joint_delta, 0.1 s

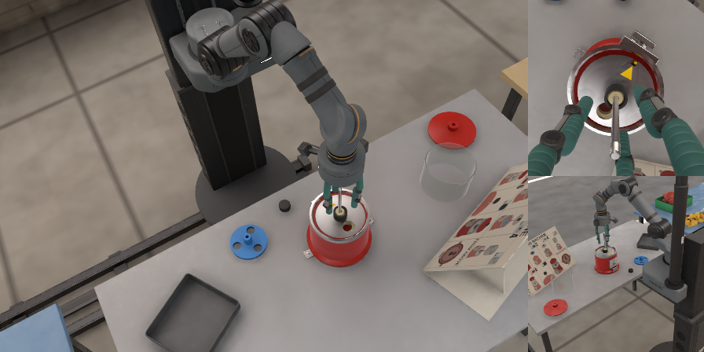R joints 10 -21 39 88 -17 64 -80, 619 52 203, -1 0 -100, -96 27 1, 56. Torso joints 809. Base. Camera 1151 -307 1305, -52 18 -83, 47 87 -11

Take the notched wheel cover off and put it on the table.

R504494540527525419538500
